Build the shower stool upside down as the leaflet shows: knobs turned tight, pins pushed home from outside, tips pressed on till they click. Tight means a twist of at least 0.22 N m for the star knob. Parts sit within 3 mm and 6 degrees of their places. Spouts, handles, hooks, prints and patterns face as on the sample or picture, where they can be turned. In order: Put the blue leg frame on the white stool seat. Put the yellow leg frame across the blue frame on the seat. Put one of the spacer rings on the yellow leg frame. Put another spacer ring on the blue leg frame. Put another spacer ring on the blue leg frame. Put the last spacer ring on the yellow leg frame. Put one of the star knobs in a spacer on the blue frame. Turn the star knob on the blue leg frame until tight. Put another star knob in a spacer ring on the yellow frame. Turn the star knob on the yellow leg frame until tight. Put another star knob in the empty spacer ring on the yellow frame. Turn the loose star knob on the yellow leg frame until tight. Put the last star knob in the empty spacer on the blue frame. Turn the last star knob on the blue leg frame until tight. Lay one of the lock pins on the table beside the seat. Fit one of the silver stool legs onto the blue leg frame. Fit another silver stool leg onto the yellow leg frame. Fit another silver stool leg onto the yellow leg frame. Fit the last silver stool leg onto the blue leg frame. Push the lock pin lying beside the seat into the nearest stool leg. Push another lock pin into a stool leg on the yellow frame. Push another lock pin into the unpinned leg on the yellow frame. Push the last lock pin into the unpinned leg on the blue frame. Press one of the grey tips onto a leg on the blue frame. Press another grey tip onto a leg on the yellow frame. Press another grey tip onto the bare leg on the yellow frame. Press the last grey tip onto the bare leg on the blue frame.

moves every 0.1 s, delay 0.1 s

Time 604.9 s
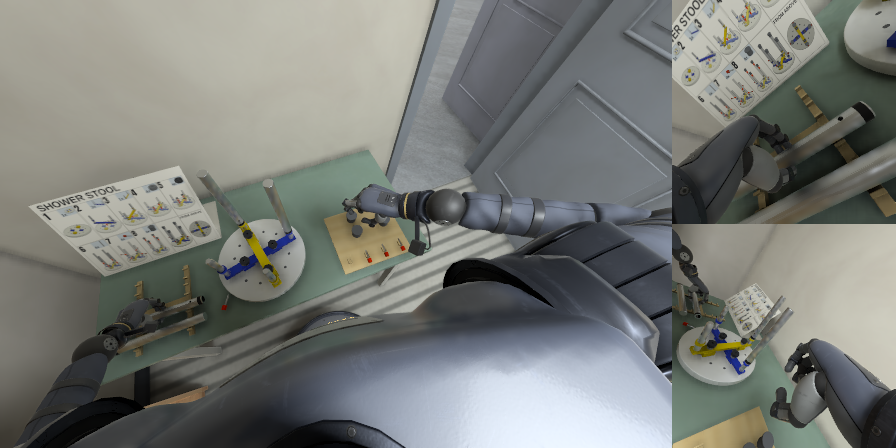C562 R510631324463591515416460535014t517526606i517567607m506544574r490540566l478539559e622577285 L352696270499600500538500408022t515472624i524435625m506435625r490459558l478460553e392606187 E480562

L504458504498502503500r500499499l500499498
L508455508497504506500
L511455512496506511500
L515459514494508514500r499499499
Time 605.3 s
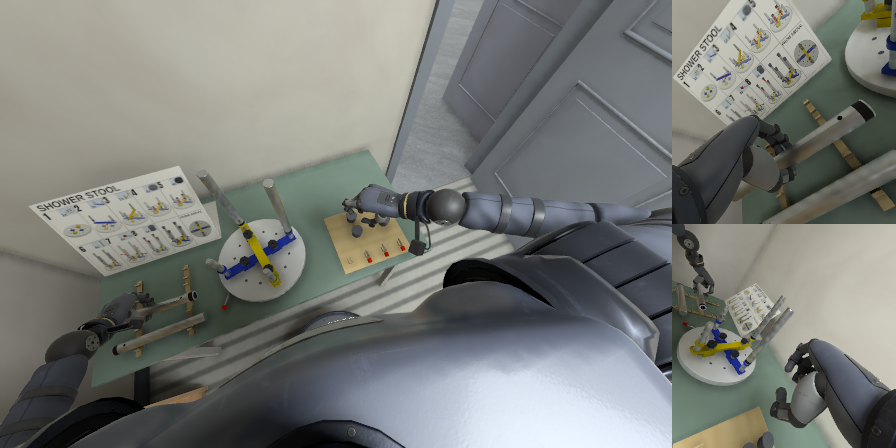C562 R510630325463591515416459535014t517526606i517567607m506544574r490540566l478539559e622577285 L354678272493600497534500406022t515472624i524435625m506435625r490458557l478459551e391601181 E480562

L518463516494509515500
L521466516495510516500
L526469515496510516500
L532473513497510516500
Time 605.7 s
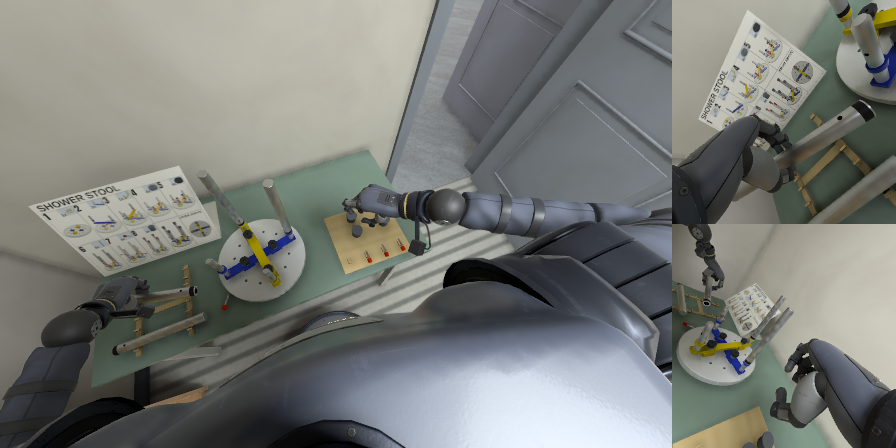C562 R510630325463591515416460535014t517526606i517567607m506544574r490540566l478539559e622577285 L362662278469595492522498402022t515472624i524435625m506435625r490458556l478459551e393603181 E480562

L538477511499511516500
L543480509502512516500
L547483507504512516500
L550487505504512516500
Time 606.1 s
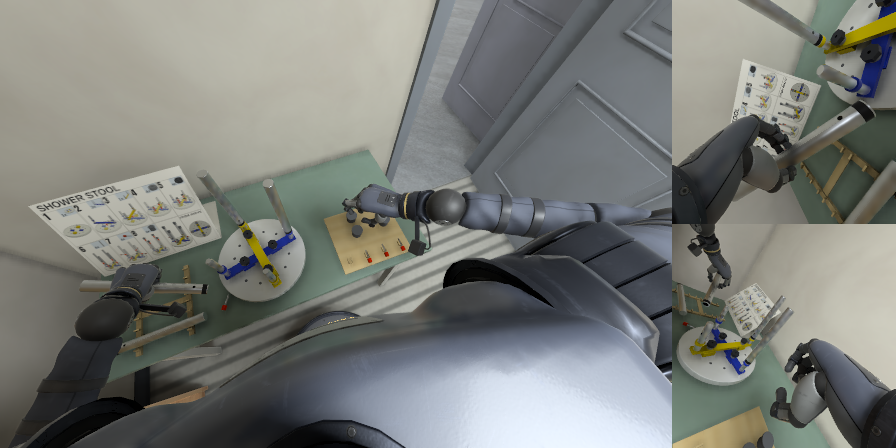C562 R510631324463591515416460535014t517526606i517567607m506544574r490540566l478539559e622577285 L377652283447585499505502400022t515472624i524435625m506435625r490458556l478459551e400608180 E480562

L552489504505512515500
L552489504506512514500
L551490503507512514500
L547489502507513514500
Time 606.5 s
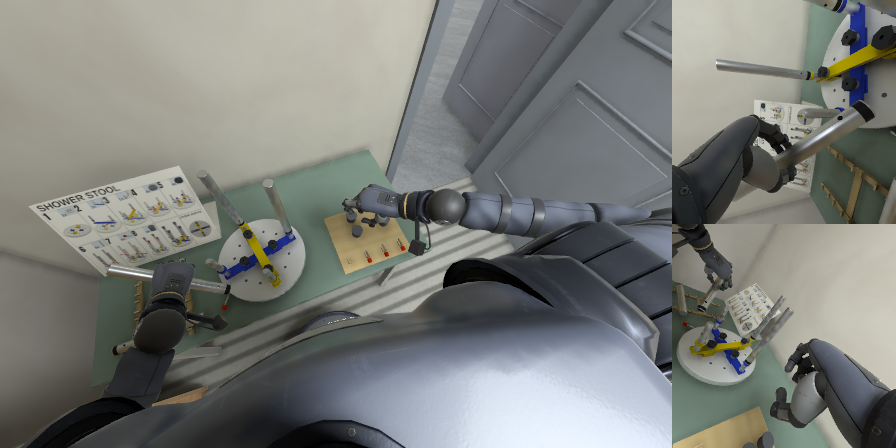C562 R510631324463591515416460535014t517526606i517567607m506544574r490540566l478539559e622577285 L399646286431571515487509401022t515472624i524435625m506435625r490458556l478459551e414614176 E480562

L543486502507514513500
L535483501507514512500
L525480500507515511500
L519479500506516510500e485486490
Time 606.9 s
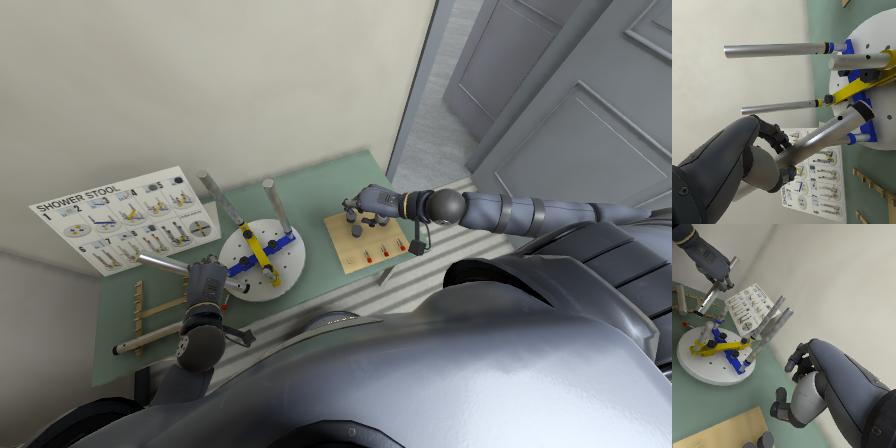C562 R510630325462591515416459535014t517526606i517567607m506544574r490540566l478539559e622577285 L415638288424554537465514407022t515472624i524435625m506435625r490458556l478459551e419612170 E480562

L518480500506515510500e483487492
L519482501507515511500
L522484503507514512500
L525486504507514513500
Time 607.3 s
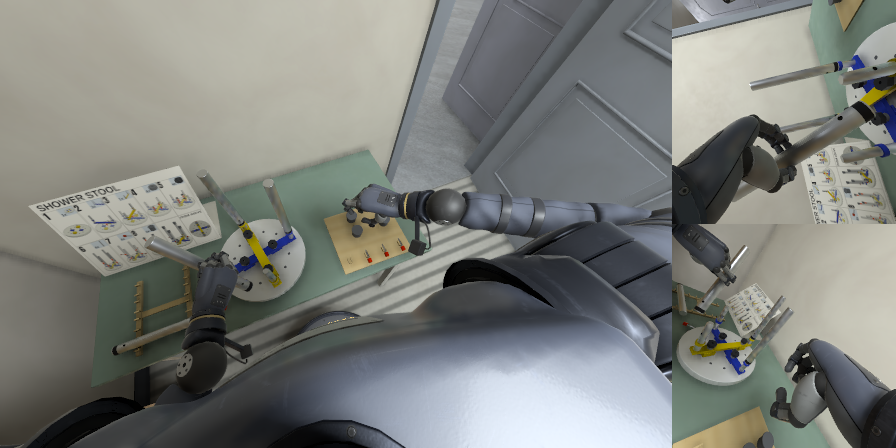C562 R510630325463591515416460535014t517526606i517567607m506544574r490540566l478539559e622577285 L424629289428538558443515419022t515472624i524435625m506435625r490458556l478459551e415608168 E480562

L526488504507514513500
L526489504506514513500
L527489505506513513500
L527490506507513512500
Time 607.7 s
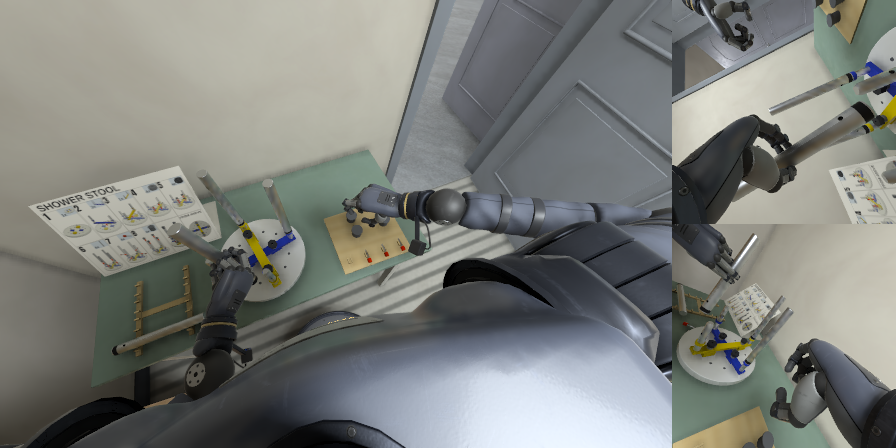C562 R510630325463591515416459535014t517526606i517567607m506544574r490540566l478539559e622577285 L436622291436518574426509434022t515472624i524435625m506435625r490458556l478459551e414608168 E480562

L527493506507513512500
L522500504505511511500
L514511502503508507500
L507514501502504503500
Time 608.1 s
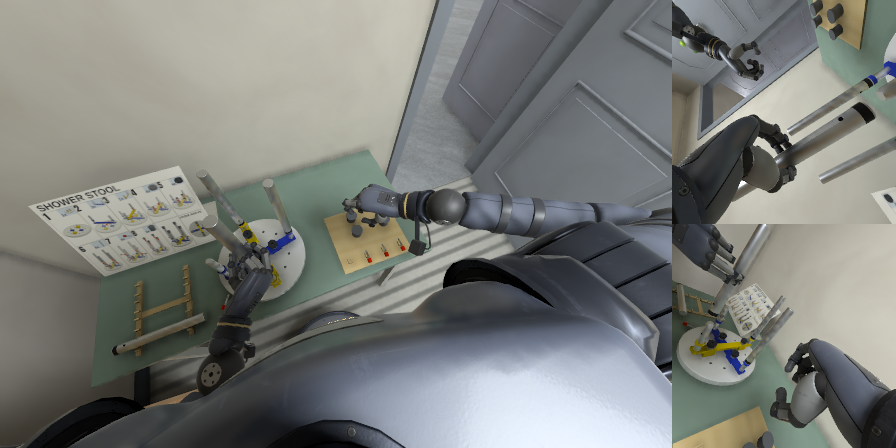C562 R510630325463591515416459535014t517526606i517567607m506544574r490540566l478539559e622577285 L445619294446503584416501446022t515472624i524435625m506435625r490458556l478459551e414609170 E480562

L502509500
hold
hold
hold
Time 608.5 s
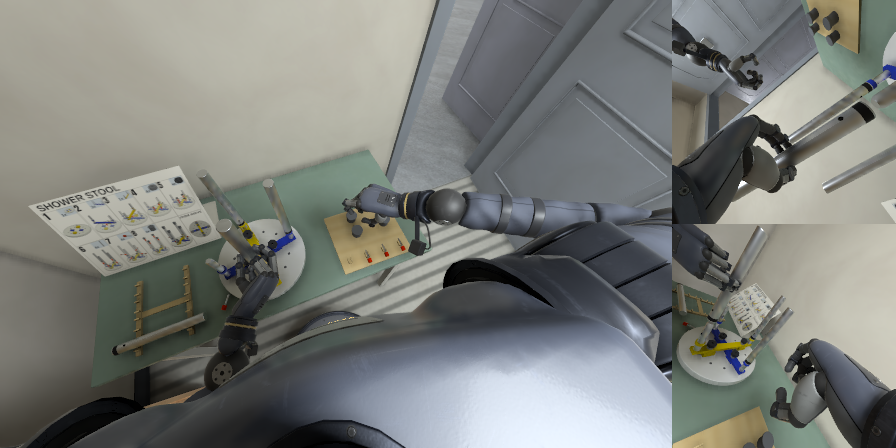C562 R510630325463591515416459535014t517526606i517567607m506544574r490540566l478539559e622577285 L447623294449500586414500449022t515472624i524435625m506435625r490458556l478459551e413610171 E480562

hold
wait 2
L499502500501502500500
L499505500501504500500
L498507499501506500500
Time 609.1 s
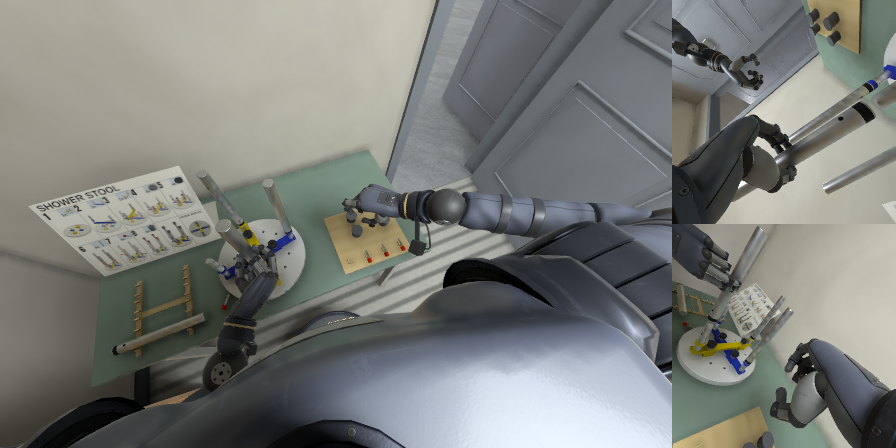C562 R510630325462591515416459535014t517526606i517567607m506544574r490540566l478539559e622577285 L447623294451499587413500451022t515472624i524435625m506435625r490458556l478459551e412609172 E480562

L498507499501505499500t504473490i498516495m500513494r500499499
L499506499
L500507500501501500500
L501507500
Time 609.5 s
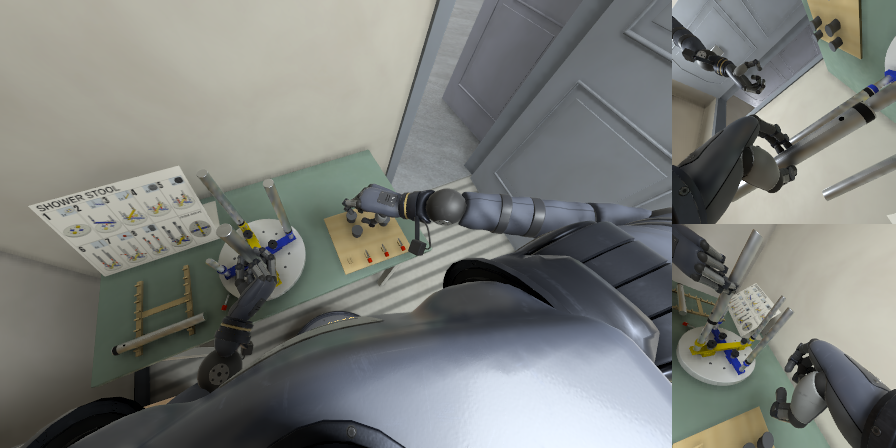C562 R510630325463591515416460535014t517526606i517567607m506544574r490540566l478539559e622577285 L447626294456499590410502456022t516472624i525436625m507435625r490457556l478459551e404607175 E480562

L500506500
L500507499
L500507500
L500504500
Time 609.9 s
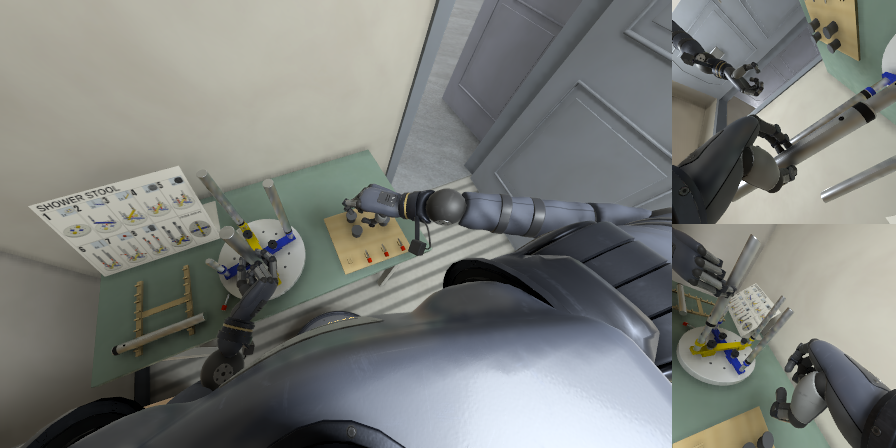C562 R510630325463591515416459535014t517526606i517567607m506544574r490540566l478539559e622577285 L447628294456498590410501456022t516472624i525436625m507435625r490457556l478459551e403608176 E480562

hold
hold
hold
hold
L499512500
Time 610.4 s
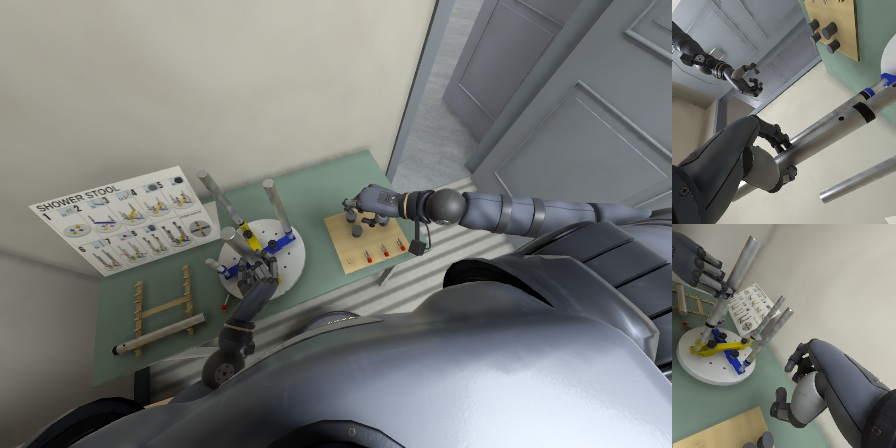C562 R510630325463591515416459535014t517526606i517567607m506544574r490540566l478539559e622577285 L447629294456498590410502456022t516472624i525436625m507435625r490457556l478459551e403608176 E480562

L500523500
L500528500500499500500
L500528500
L500528499500499500500
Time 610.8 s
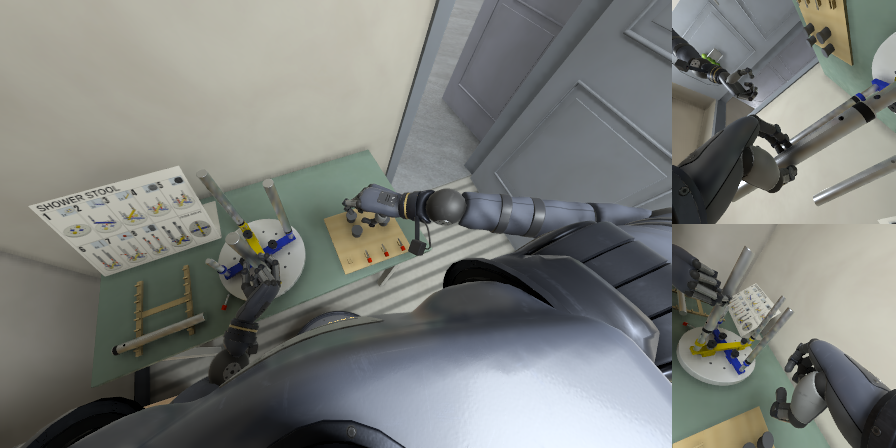C562 R510630325463591515416459535014t517526606i517567607m506544574r490540566l478539559e622577285 L447637294455498589411502455022t516472624i525435625m507435625r490457556l478459551e402610180 E480562

L500526499
L500519500
L500512500
L500506500500499500500
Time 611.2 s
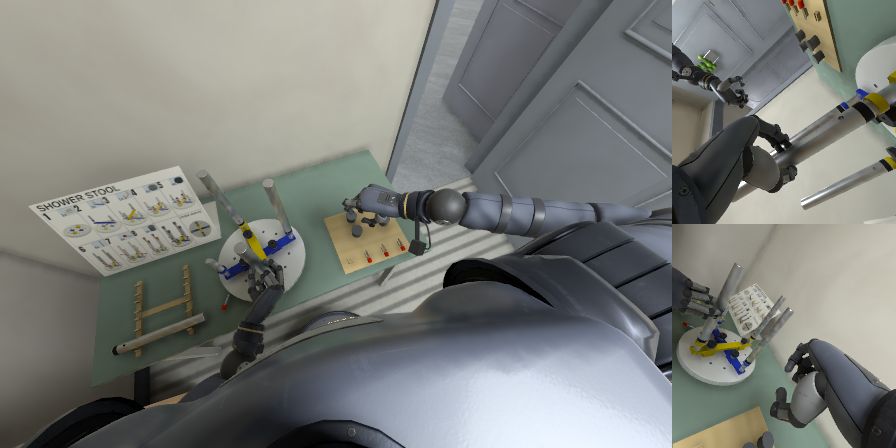C562 R510630325463591515416459535014t517526606i517567607m506544574r490540566l478539559e622577285 L447647294455498589411502455022t516472624i525435625m507435625r490457556l478459551e402612183 E480562

hold
hold
hold
Lt503479493i498512496m499509496
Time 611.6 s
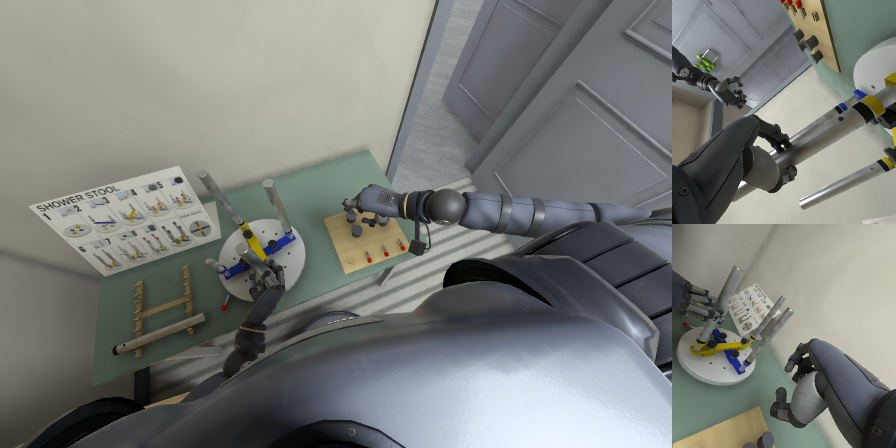C562 R510630325463591515416459535014t517526606i517567607m506544574r490540566l478539559e622577285 L447647294454498589411502454023t515473624i525435625m507435625r490457556l478459551e403612183 E480562

L500502499t501493498i499504499m500503499
Lt500501500i500499500m500499500
Lt500502500i500498500m500498500
L500502499t500503500i500497500m500497500
Lt500503500i500496500m500496500
Lt500509500i500490500m500491500r500502504l500500503
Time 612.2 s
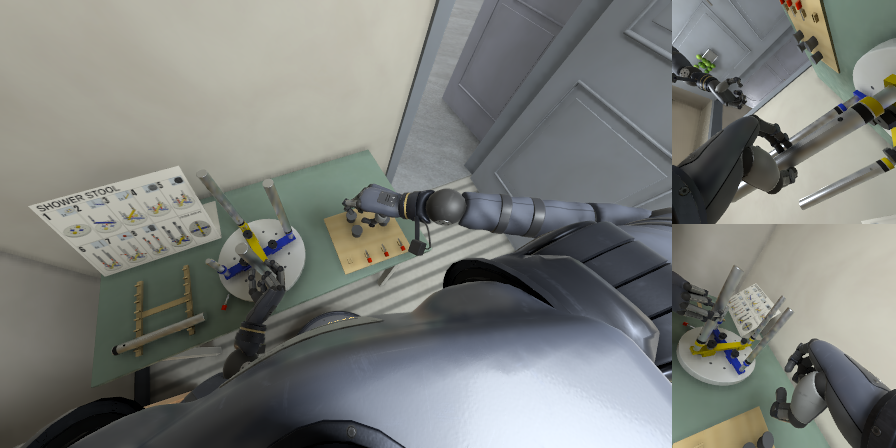C562 R510630325463591515416459535014t517526606i517567607m506544574r490540566l478539559e622577285 L447647294454498589411502454029t515476624i524432625m507432625r490457556l478459551e403612183 E480562

Lt500507500r500501504l500501503
Li499495500r500502507l501502506
Lt500501500l501501504
Lr500500504l500500503
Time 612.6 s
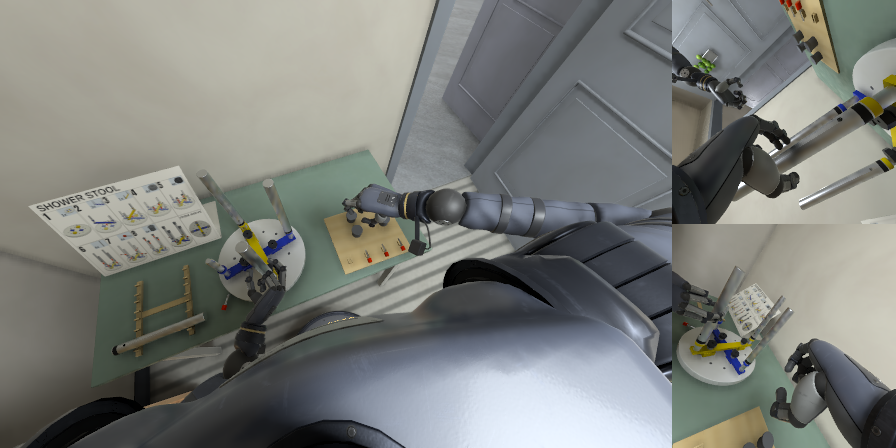C562 R510630325463591515416459535014t517526606i517567607m506544574r490540566l478539559e622577285 L447647294454498589411502454044t515483624i524424626m507424625r490459561l478460556e403612183 E480562

Lr500500502l500500502
Lr500500502
L500500499t500497500i500503500m500502500r500501502l501501502
L502493492500504499500t500495500
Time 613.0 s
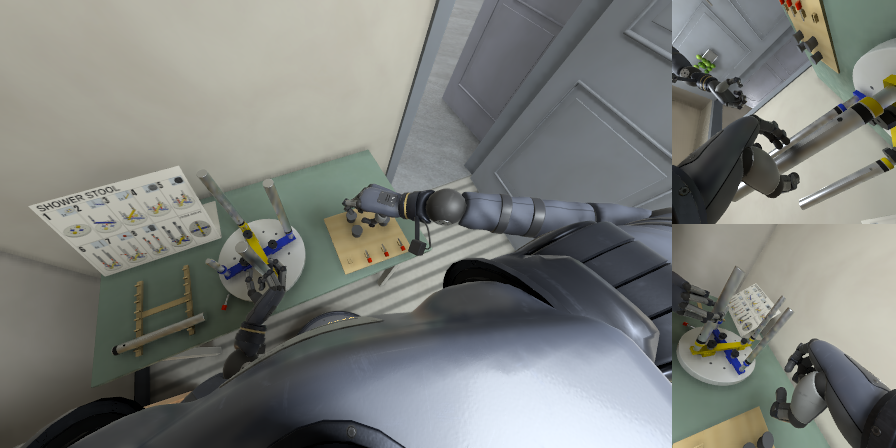C562 R510630325463591515416459535014t517526606i517567607m506544574r490540566l478539559e622577285 L447647294454498589411502454044t515483624i524424626m507424625r490459565l478460558e403612183 E480562

L503484483500509499500t500499500i500502500
L499477473501510499500t501493499i500504499m499503499
L493473468502508498500t500499500i500501500m500501500
L482481475503500497500t500494499i500503499m500503499
